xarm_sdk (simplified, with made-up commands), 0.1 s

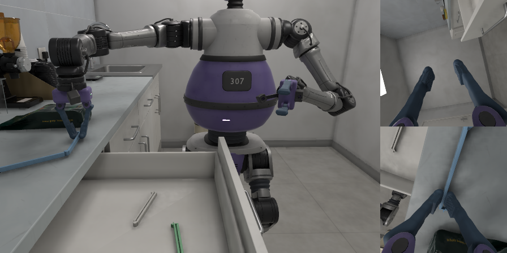R 564 -492 185, 0 0 -100, 14 -99 0, 4. L 534 60 261, 91 -42 0, 0 0 -100, 40. Camera 1266 -204 431, -95 1 -31, 2 100 0
right.set_servo_cartesian([563.9, -491.6, 185.0, 179.8, 0.1, 8.0])
right.set_gripper_position(33)
left.set_servo_cartesian([534.3, 60.0, 260.5, -90.0, -0.1, -115.1])
left.set_gripper_position(339)

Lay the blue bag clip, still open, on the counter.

right.set_servo_cartesian([563.9, -491.6, 179.0, 179.8, 0.1, 8.1])
right.set_gripper_position(4)
left.set_servo_cartesian([534.2, 60.1, 260.5, -90.0, -0.1, -115.1])
